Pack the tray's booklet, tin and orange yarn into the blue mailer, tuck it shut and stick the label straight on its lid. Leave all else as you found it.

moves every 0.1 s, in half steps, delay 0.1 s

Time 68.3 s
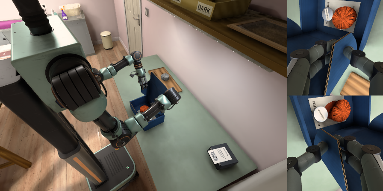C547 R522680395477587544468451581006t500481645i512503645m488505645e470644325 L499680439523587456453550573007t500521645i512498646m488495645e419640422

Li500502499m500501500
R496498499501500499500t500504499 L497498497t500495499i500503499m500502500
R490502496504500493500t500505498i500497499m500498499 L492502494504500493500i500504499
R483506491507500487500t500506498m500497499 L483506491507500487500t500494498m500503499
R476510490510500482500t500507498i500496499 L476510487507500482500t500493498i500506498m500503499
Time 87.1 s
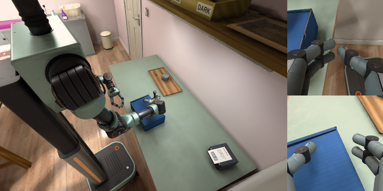C547 R513699429482554582598505519054t500462646i512533646m488533647e463644335 L454699412546550426412514455010t500515646i512488647m488488647e365642413

R574480398483518477500t500512500i500489500m500493500 L489496508
R574488395481520474500t500505500i500495500m500495500 Lm500495500
R569492394481520474500t500505500i500497500m500496500 L500498497t500501500
R567496393479518473500t500503499m500497499
R565498392478518471500t500510497i500493498m500492498
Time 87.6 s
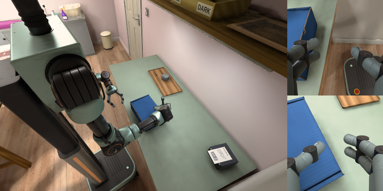C547 R533695402507568573599486503029t500475646i512521646m488522647e463646315 L450698415546549426412514455049t500534646i512468647m488468647e361641417

R564502391474516470500t500502500i500499500m500498500
R564504391474516470500t500507498i500495499m500495499
R562506392474514470500t500497502i500502501m500503501
R560508392472512468500
R560510389471510467500
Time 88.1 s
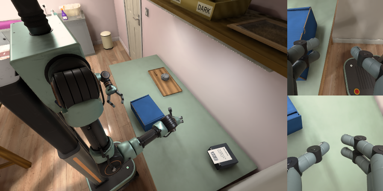C547 R551696372536576554591460495017t500483644i512517646m488517646e465642296 L450698415546549426412514455049t500534645i512468647m488467647e361641417

R560510389471510470500
R560512392469508471500
R560512392469508471500
R562518392468508473500
R565520398469508474500
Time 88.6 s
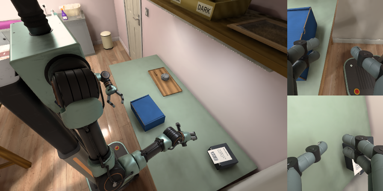C547 R569699342561574529577436503023t500479646i512519646m488520646e469637283 L450698415546549426412514455049t500534645i512468647m488467647e361641417

R566524410475508477500
R563532430479506481500
R554536458486506488500
R541534485
R525526500499502499500
